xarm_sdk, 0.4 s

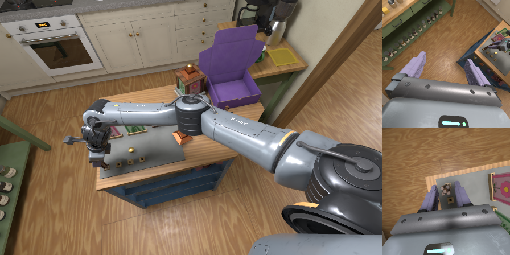R 668 -33 119, 27 32 -91, 76 -65 0, 40. L 430 400 488, 64 -4 -77, -8 -100 -2, 94. Base. Head -54 59. Camera 200 -55 804, 30 -42 -86, -81 -59 0
right.set_servo_cartesian([668.2, -33.2, 118.8, -179.8, -24.6, 49.2])
right.set_gripper_position(366)
left.set_servo_cartesian([429.5, 399.5, 488.0, -178.5, -39.9, -5.6])
left.set_gripper_position(850)
base.move(0.0, 0.0, 0.0)
head.move(-53.9, 58.9)

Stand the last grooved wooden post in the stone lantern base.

right.set_servo_cartesian([675.9, -24.2, 92.2, -179.8, -24.6, 49.8])
left.set_servo_cartesian([429.3, 399.5, 487.8, -178.5, -39.9, -5.6])
base.move(-0.1, -0.1, 0.0)
